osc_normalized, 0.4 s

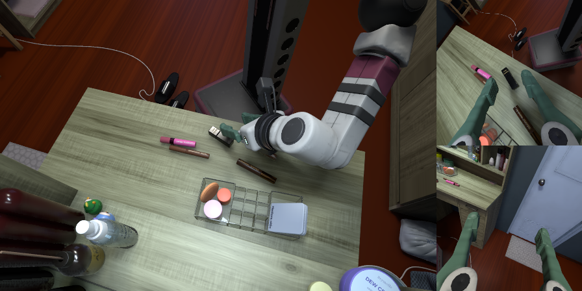R 488 -319 234, 54 79 -29, 83 -56 5, 100. L 288 396 108, 15 -68 -72, -99 -7 -14, 44. Camera 444 629 612, -17 -38 -91, -88 48 -4

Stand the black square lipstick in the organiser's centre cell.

[0.000, 0.000, 0.000, 0.000, 0.000, 0.000, -1.00, 0.017, 0.046, -0.162, -0.185, 0.115, 0.384, 0.12]
